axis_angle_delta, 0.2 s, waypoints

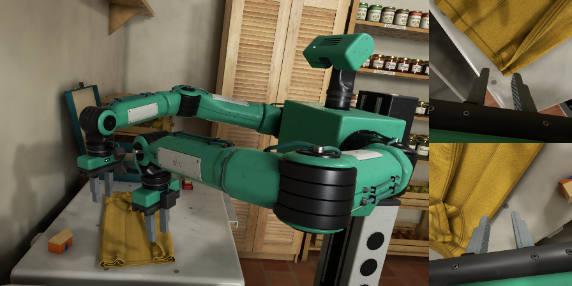R 715 -24 97, -7 -2 -100, 70 71 -7, 32. L 576 149 80, -10 -3 -99, -72 -69 10, 33. Base. Camera 653 824 473, -26 -94 -24, -96 24 11

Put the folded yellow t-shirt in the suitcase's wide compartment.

right position: -0.3 2.9 -0.2; rotation: 0.05 -0.18 0.98 9.2; gripper: 3.5
left position: -0.7 -0.2 -0.2; rotation: 0.14 -0.26 0.96 8.9
base: 0.0 0.0 0.0
